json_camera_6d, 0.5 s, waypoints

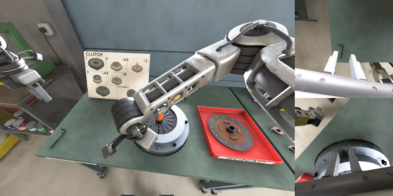R -19 162 374, 10 60 79, -81 -42 42, 24. L -423 -2 400, 0 71 70, 94 23 -24, 31. Base. Head 0 45. Camera 494, 0 -71 -71
{"right": {"position": [-0.019, 0.162, 0.374], "rotation": [-0.582, 0.682, -0.443, -0.807, -0.416, 0.419], "gripper": 0.024}, "left": {"position": [-0.423, -0.002, 0.400], "rotation": [0.331, -0.665, 0.669, 0.944, 0.231, -0.237], "gripper": 0.031}, "base": [0.000, 0.000, 0.000], "head": [0.001, 0.786]}

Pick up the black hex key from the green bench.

{"right": {"position": [-0.008, 0.131, 0.343], "rotation": [-0.667, 0.631, -0.396, -0.736, -0.476, 0.481], "gripper": 0.024}, "left": {"position": [-0.438, 0.112, 0.418], "rotation": [0.273, -0.677, 0.684, 0.962, 0.191, -0.195], "gripper": 0.030}, "base": [0.000, 0.000, 0.000], "head": [0.001, 0.786]}
